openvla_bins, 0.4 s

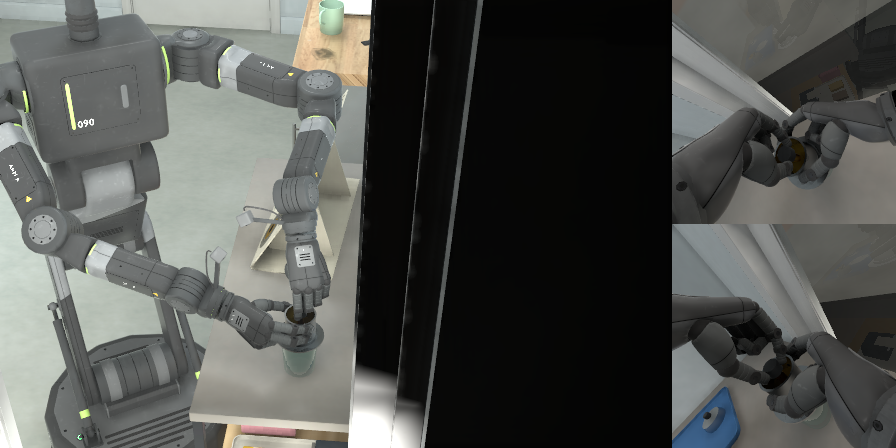R -71 187 1725, 85 7 52, 40 55 -73, 53, tips 16 14 124, 24 81 126, 7 82 126, -10 43 56, -22 42 51. L -71 164 1707, -3 79 61, -24 -60 76, 8, tips 9 -30 124, 21 -61 125, 7 -45 70, -10 -42 62, -22 -40 56. Base. Camera 1311, 3 -80 -60

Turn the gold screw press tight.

128 128 128 128 128 128 100 128 128 128 128 128 128 128 128 128 128 128 128 128 128 128 128 128 128 128 128 128 0 123 132 130 132 124 130 128 128 128 128 128 128 128 128 128 128 128 128
